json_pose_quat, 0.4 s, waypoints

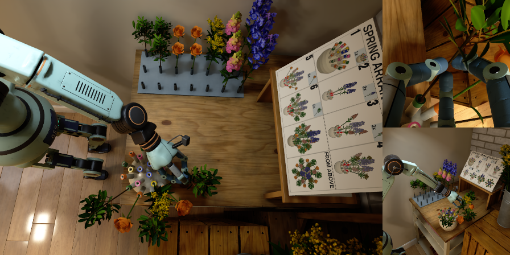R 599 -230 195, 60 -53 -59, -49 -83 24, 9, tips 0 -7 144, 11 9 147, -15 8 146. Base. Camera 589 -324 955, 4 32 -95, 100 1 4
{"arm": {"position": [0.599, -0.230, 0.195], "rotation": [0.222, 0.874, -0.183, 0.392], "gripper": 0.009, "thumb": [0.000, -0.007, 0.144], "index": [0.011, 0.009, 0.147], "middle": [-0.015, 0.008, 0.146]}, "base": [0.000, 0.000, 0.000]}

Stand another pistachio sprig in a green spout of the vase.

{"arm": {"position": [0.594, -0.228, 0.188], "gripper": 0.000, "thumb": [0.000, 0.002, 0.140], "index": [0.008, 0.000, 0.144], "middle": [-0.015, 0.002, 0.145]}}
